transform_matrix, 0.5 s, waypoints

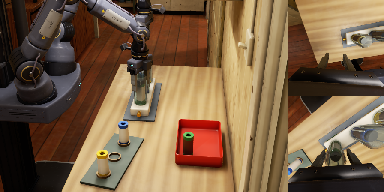R 482 -81 129, 0 0 -100, 47 88 0, 69. L 458 248 211, 0 0 -100, -26 -97 0, 46. Base. Camera 700 -1549 839, -12 88 -46, 99 13 -1
right matrix: -0.882 0.471 -0.002 0.482 0.471 0.882 0.000 -0.081 0.002 -0.001 -1.000 0.129; gripper: 0.069
left matrix: 0.966 -0.258 0.001 0.458 -0.258 -0.966 0.001 0.248 0.001 -0.001 -1.000 0.211; gripper: 0.046
base: 0.000 0.000 0.000

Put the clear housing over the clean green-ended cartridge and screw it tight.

right matrix: -0.815 -0.579 -0.002 0.481 -0.579 0.815 -0.003 -0.081 0.003 -0.001 -1.000 0.129
left matrix: 0.966 -0.258 -0.001 0.458 -0.258 -0.966 0.002 0.248 -0.001 -0.002 -1.000 0.211
